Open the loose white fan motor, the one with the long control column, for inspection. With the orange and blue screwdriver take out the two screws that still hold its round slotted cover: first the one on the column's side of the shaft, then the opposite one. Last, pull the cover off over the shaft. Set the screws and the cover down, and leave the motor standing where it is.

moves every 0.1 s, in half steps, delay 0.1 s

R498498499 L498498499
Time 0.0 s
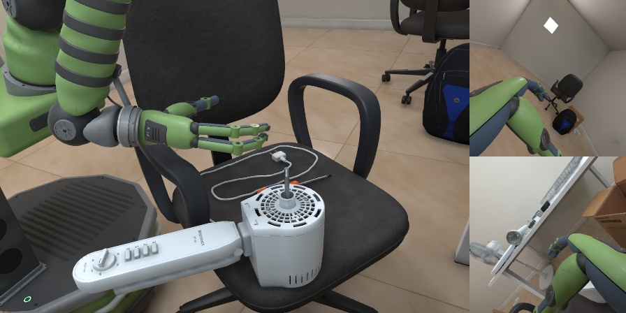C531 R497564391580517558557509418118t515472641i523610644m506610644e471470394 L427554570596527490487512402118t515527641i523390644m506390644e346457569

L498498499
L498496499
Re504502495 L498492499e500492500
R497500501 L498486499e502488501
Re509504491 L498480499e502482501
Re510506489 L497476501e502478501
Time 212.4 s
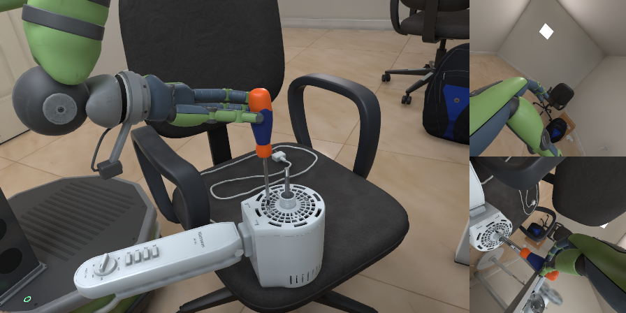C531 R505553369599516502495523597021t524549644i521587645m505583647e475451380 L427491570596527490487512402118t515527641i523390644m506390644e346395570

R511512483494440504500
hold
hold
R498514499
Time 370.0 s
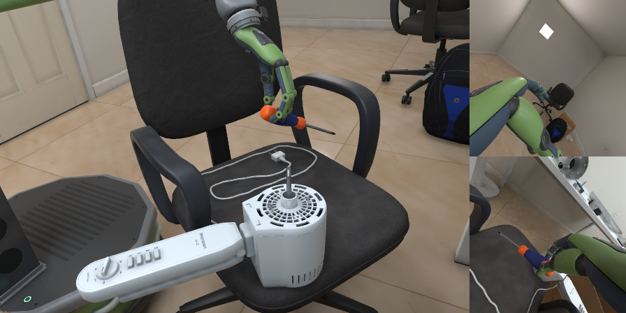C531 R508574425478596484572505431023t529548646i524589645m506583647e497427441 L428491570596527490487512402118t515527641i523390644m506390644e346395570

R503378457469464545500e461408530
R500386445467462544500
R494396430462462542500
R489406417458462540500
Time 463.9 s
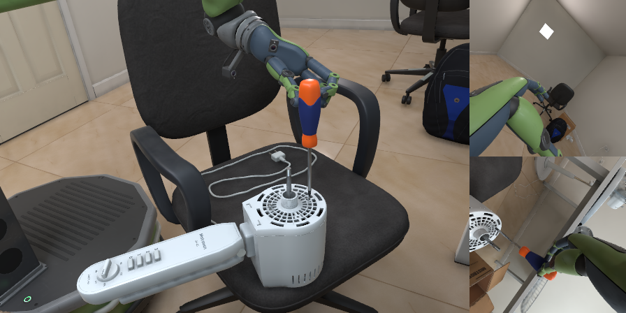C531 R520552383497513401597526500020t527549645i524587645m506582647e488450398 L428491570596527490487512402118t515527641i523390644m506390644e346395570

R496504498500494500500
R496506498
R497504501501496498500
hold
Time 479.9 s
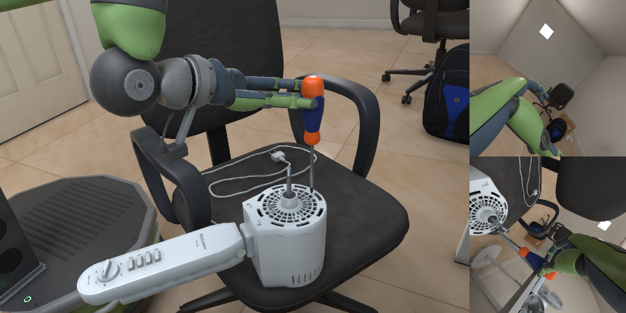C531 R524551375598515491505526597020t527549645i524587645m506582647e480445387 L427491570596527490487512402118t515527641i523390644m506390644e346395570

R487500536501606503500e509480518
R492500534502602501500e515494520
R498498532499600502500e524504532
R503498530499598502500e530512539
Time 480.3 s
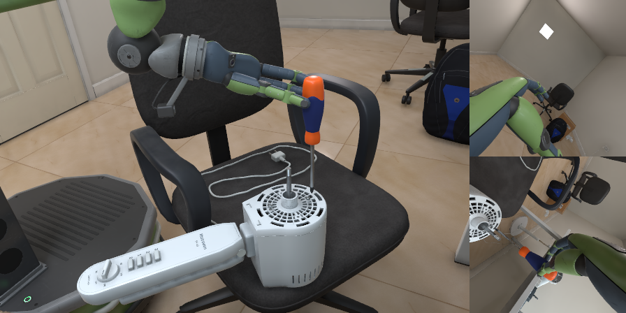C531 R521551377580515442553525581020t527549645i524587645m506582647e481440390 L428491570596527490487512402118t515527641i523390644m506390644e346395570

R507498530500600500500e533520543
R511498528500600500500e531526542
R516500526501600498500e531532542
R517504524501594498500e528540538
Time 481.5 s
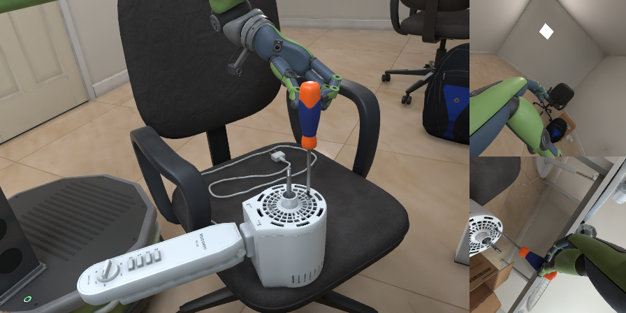C531 R520553383496516401597526500020t527549645i524587645m506582647e489448400 L427491570596527490487512402118t515527641i523390644m506390644e345395570

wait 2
R496496500
R496492500
R495492497498500499500
hold
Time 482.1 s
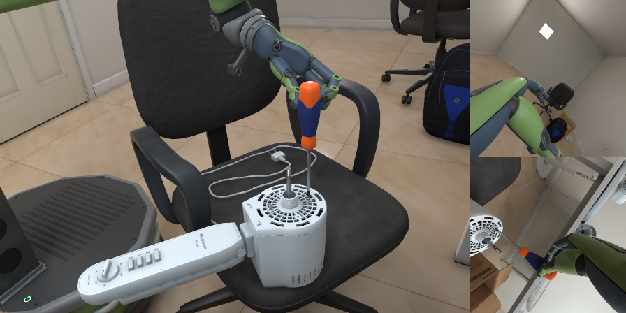C531 R520553383496516401597526500020t527549645i524587645m506582647e489448400 L428492570596527490487512402118t515527641i523390644m506390644e346395570

R495498497
R496502500
R497504501
R497506501
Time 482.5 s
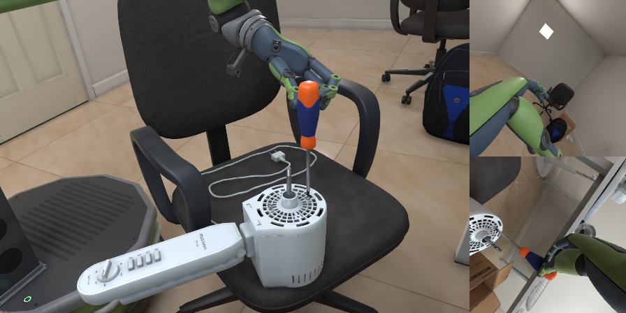C531 R519553383496516401597526500020t527549645i524587645m506582647e489448400 L428491570596527490487512402118t515527641i523390644m506390644e346395570

R497504501
hold
hold
R496502500500494500500
R495502502499488502500
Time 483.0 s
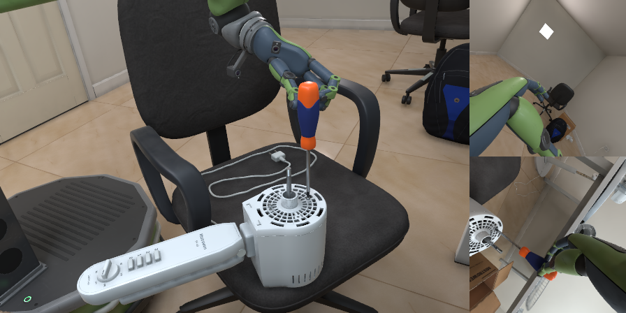C531 R519553383496515401597525500020t527549645i524587645m506582647e490449401 L427491570596527490487512402118t515527641i523390644m506390644e346395570

R493504501499480502500
R491506500501478503500
R489508499502478501500e495500491
R488510501502478501500e495502488
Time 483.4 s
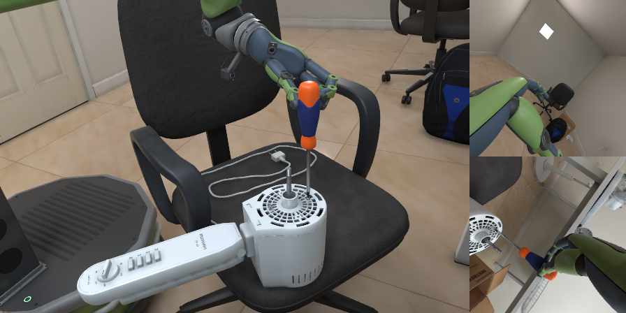C531 R519553383504514401596525507020t527549645i523587645m506582647e490448401 L428491570596527490487512402118t515527641i523390644m506390644e346395570

R486512497502470501500e492504485
R484514497501458503500e492500485
R479512488501442503500e489492481
R477512480500428504500e484490474
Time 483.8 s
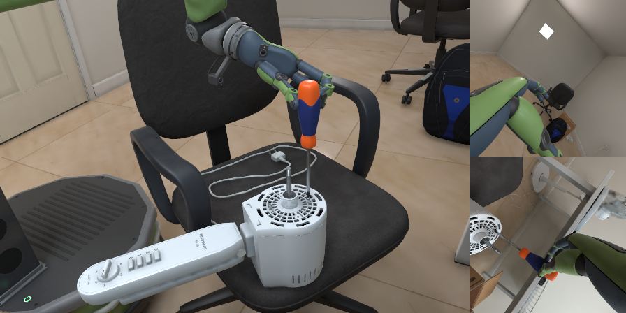C531 R519554383519514403595524522021t525549645i523587645m505582647e489448399 L428492570596527490487512402118t515527641i523390644m506390644e346395570

R476510471500418504500e478490467
R477510469500412504500e476492464
R481510466500410504500e476494464
R484510468499408506500e476498466
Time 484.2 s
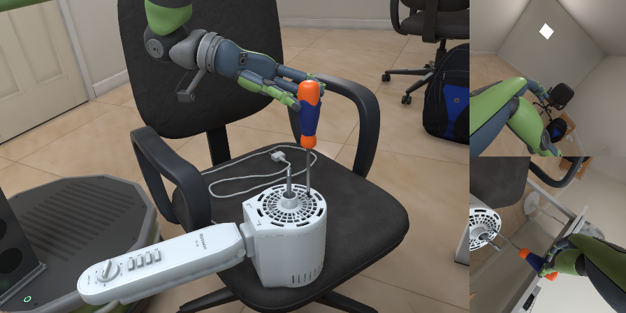C531 R519554380556513418579524557021t525549645i523587645m505582647e486446394 L427492570596527490487512402118t515527641i523390644m506390644e346395570

R488510465499408506500
R493510465499408506500
R495510464499408506500
R499510466497410505500
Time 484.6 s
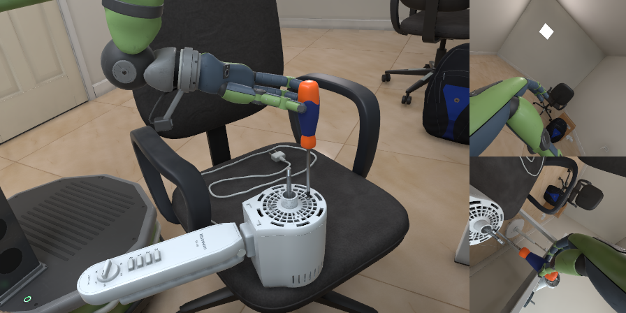C531 R520554378584513448548524584021t525549645i523587645m505582647e482446389 L427491570596527490487512402118t515527641i523390644m506390644e346395570

R503510466497410505500
R506512470496408505500
R511512472496408505500
R514512476496412505500e479562474
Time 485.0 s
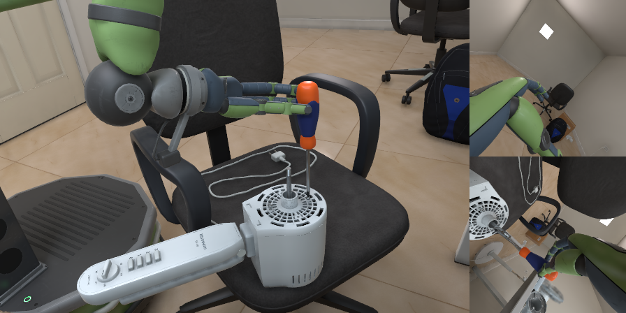C531 R522554375599513493504524597021t525549645i523587645m505582647e481451386 L427491570596527490487512402118t515527641i523390644m506390644e346395570

R511512483496436505500e477546473
Re483526480
hold
R496512498
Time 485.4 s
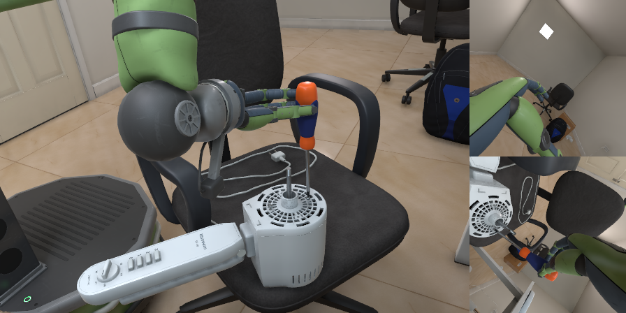C531 R524554374592514536462524589021t525549645i522587645m505582647e478458383 L427491569596527490487512402118t515527641i523390644m506390644e346395570

hold
hold
R497508501496502500500
R498504504496506500500
R500500504496510500500
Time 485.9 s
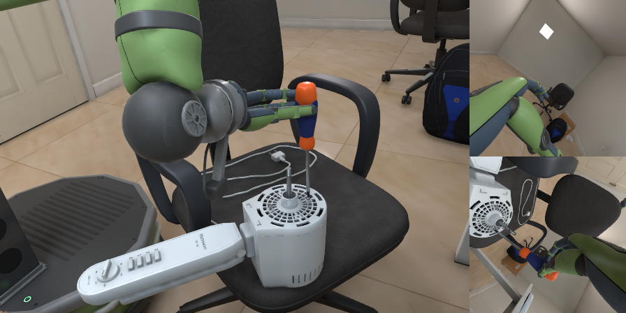C531 R524554374592514537461524589021t525549645i522587645m505582647e477458382 L427491570596527490487512402118t515527641i523390644m506390644e346395570

R499496506496512500500
R500490504496510500500
R497484505497510501500
R492482507497532501500
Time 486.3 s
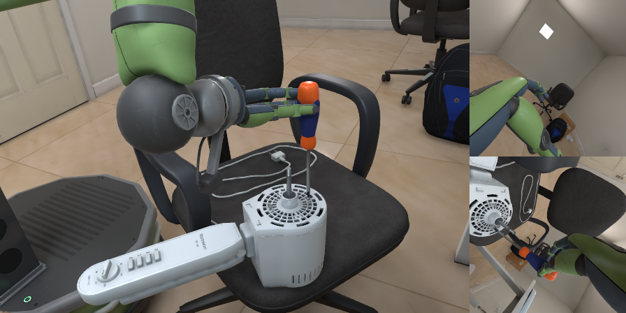C531 R524553374594515531466525591020t526549645i523587645m505582647e478455383 L428491569596527490487512402118t515527641i523390644m506390644e346395570

R485484513498560499500
R480490523498588499500
R479496530500606500500
R481498535502612501500
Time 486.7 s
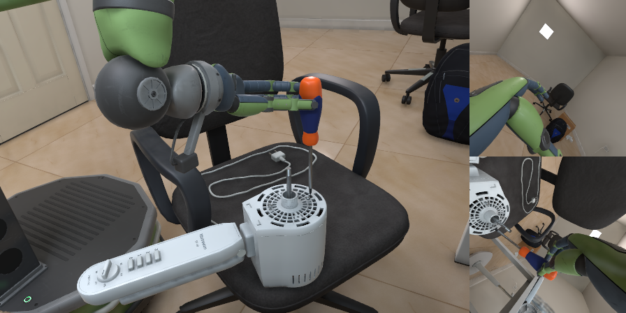C531 R524551374599514505491526596020t527549645i524587645m506582647e478447384 L427491570596527490487512402118t515527641i523390644m506390644e346395570

R482500536502610501500
R487498536501606503500e508482515
R492500534499602502500
R498498532501600503500
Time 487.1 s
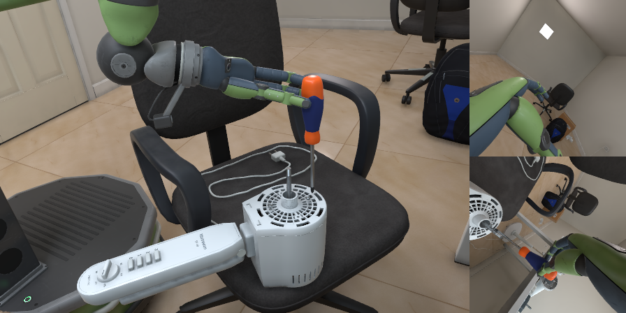C531 R521551377584514448547525584020t527549645i524587645m506582647e480441387 L428491570596527490487512402118t515527641i523390644m506390644e346395570

R502498532500598500500
R507498530500598500500e531524537
R511500528500600500500e532532540
R516502526500600500500e529540536
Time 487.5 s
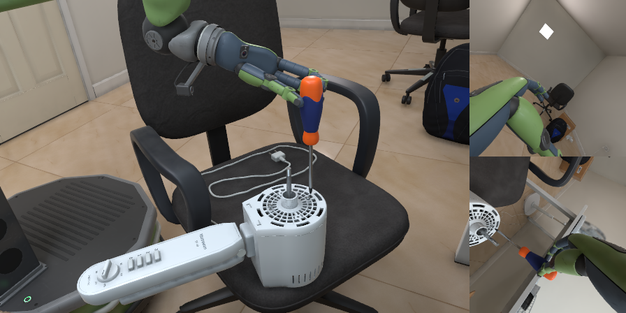C531 R520551379546515412584526548020t527549645i524587645m506582647e484442392 L428491570596527490487512402118t515527641i523390644m506390644e346395570

R518502522500596500500e527544536
R512506517500566500500
R505506509501534498500
R496506503501506498500
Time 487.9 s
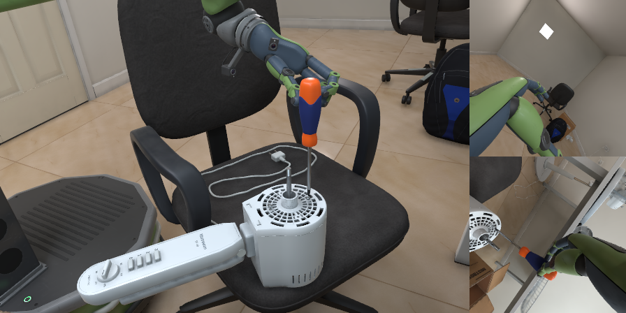C531 R520551382502514401596526505020t527549645i524587645m506582647e488448398 L428491570596527490487512402118t515527641i523390644m506390644e346395570

R496504498501494498500
R496504498
R498504499
hold
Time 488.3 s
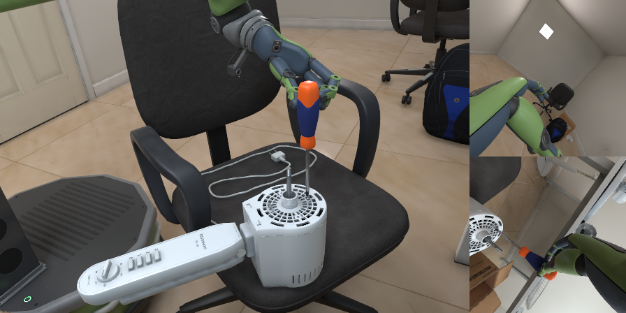C531 R519553383495515401597526499020t527549645i524587645m506582647e488450398 L427491570596527490487512402118t515527641i523390644m506390644e346395570

hold
hold
R494502499502494501500
R492502498502488501500
R490504497502482501500
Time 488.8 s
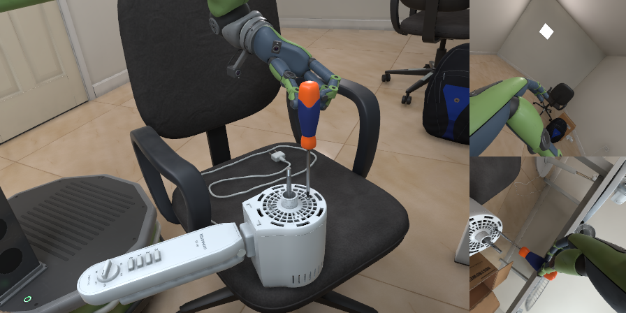C531 R519553383497515401597525500020t527549645i524587645m506582647e488450398 L428491570596527490487512402118t515527641i523390644m506390644e346395570

R490506497502478501500
R489508499500478500500e495500491
R488510501502476501500e494506490
R487512498502470501500e494504490
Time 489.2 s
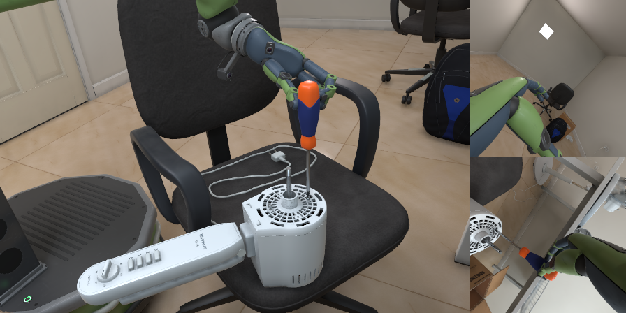C531 R519553383507515401596525511020t527549645i523587645m505582647e488449397 L427491570596527490487512402118t515527641i523390644m506390644e346395570

R485514495501460503500e490500484
R480512486501442503500e485492480
R477512478501428503500e480490472
R476512473500418504500e476482466
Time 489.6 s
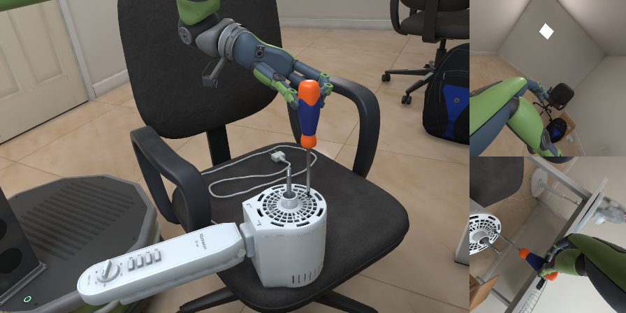C531 R519554383526514405593524529021t525549645i523587645m505582647e487448395 L428492570596527490487512402118t515527641i523390644m506390644e346395570

R477510469500412504500
R480510468499410506500
R483510467499410506500
R487510467499408506500
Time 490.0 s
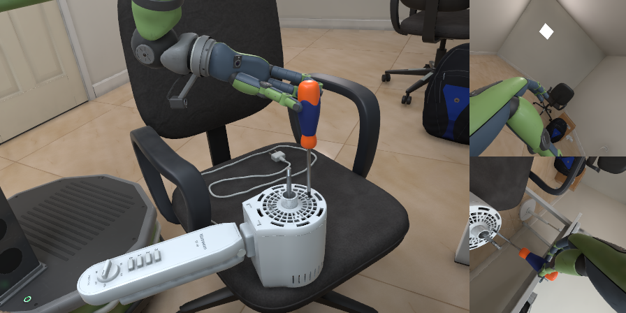C531 R519554379565513425571524566021t525549645i523587645m505582647e483445390 L427491570596527490487512402118t515527641i523390644m506390644e346395570

R492510467499408506500e478506472
R495510464499408506500
R500510464497408505500
R503510466497408505500
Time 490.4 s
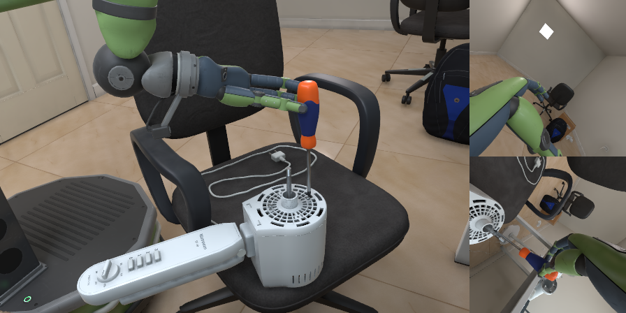C531 R520554376592513464532524592021t525549645i523587645m505582647e480445386 L427491570596527490487512402118t515527641i523390644m506390644e346395570

R507512468496408505500
R511512472496408505500
R512512475496414505500
R508512484496436505500
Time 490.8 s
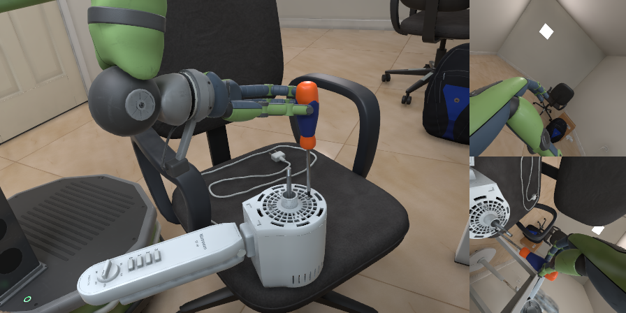C531 R523554374598513511486524596021t525549645i522587645m505582647e478452384 L427491570596527490487512402118t515527641i523390644m506390644e346395570

R503512490
hold
hold
hold
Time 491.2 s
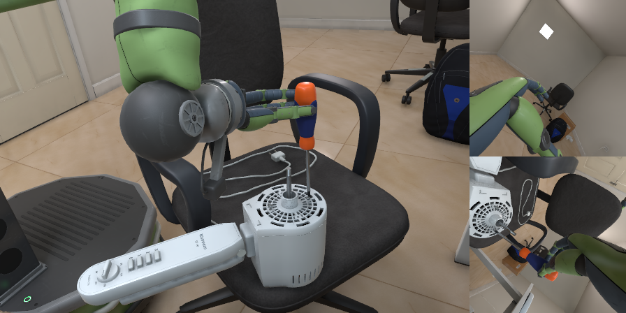C531 R524554374592515537460524589021t525549645i522587645m505582647e478459383 L427491570596527490487512402118t515527641i523390644m506390644e346395570

hold
R499508502496502500500
R498504504496506500500
R499500506496510500500
R499496506495512502500
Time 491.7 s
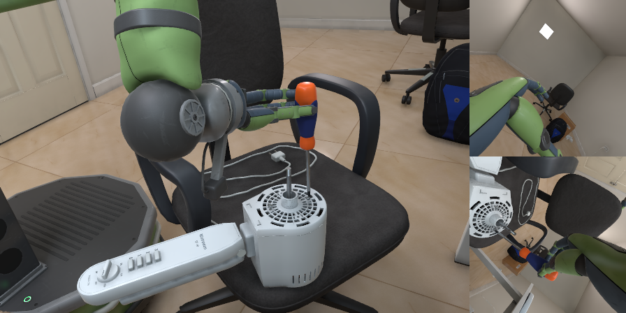C531 R524554374592514536461524589021t525549645i522587645m505582647e478458383 L427491570596527490487512402118t515527641i523390644m506390644e346395570

R499490506497510501500
R497484505497510501500
R492484507498532499500
R487484514498558499500
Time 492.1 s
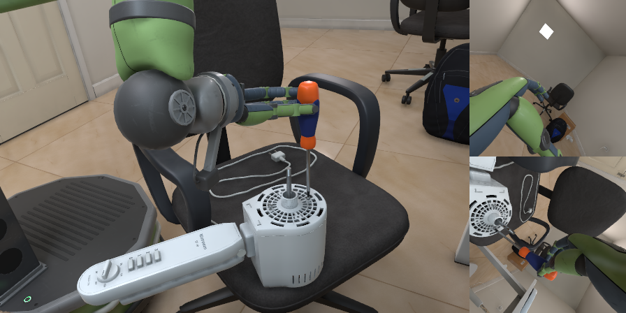C531 R524553374594516530467525591020t527549645i524587645m506582647e479454384 L428491569596527490487512402118t515527641i523390644m506390644e346395570

R481490522500588500500
R479494530500606500500
R479498534500612500500
R482500536499610502500e509466518
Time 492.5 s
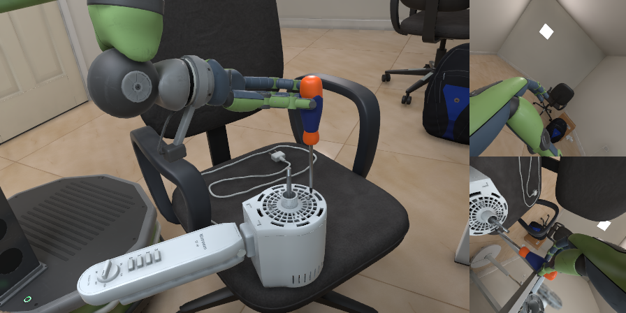C531 R523551375598515491505525597020t527549645i524587645m506582647e479444385 L427491570596527490487512402118t515527641i523390644m506390644e346395570

R488500534501606503500e508484515
R492500534501602503500e515498520
R498500532502600501500e524508529
R502498532502598501500e529516536
